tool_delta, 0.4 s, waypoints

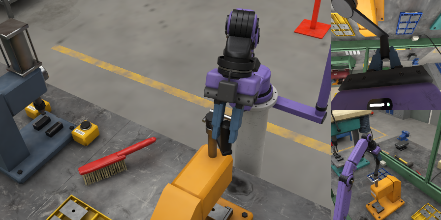R 71 568 552, -17 90 -40, 91 0 -40, 24. Camera 1051, -6 67 74, 100 9 0

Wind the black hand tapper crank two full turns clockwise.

R485431507500499499476
